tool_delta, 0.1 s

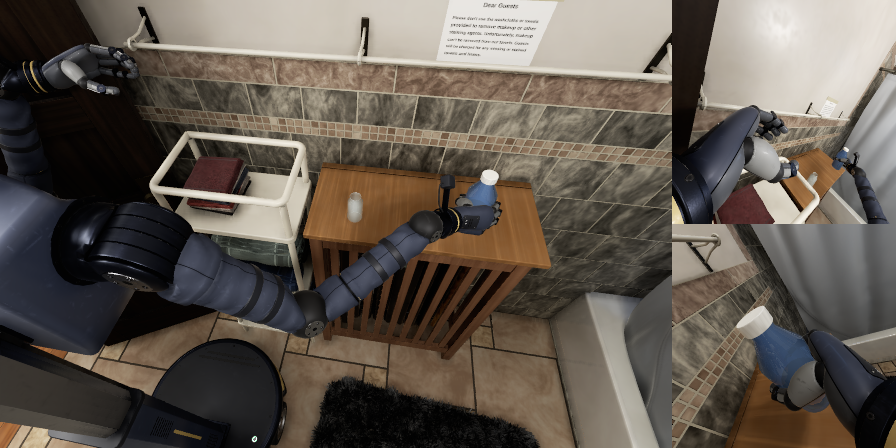R 349 634 558, 35 41 84, 93 -3 -37, 34, tips 16 20 122, 20 69 123, 5 69 124, -12 77 121, -28 88 110. L -451 351 652, 91 34 -25, -37 33 -87, 50, tips 16 -18 124, 21 -81 125, 4 -85 125, -12 -84 122, -27 -84 111. Camera 766, -2 79 61, 100 2 0

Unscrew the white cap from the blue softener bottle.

R517484481515498491485t504544483i500476494m500489495r501493499l501499501 L503505516503509494484t500495499i500504500m500505500r500502500l499499498
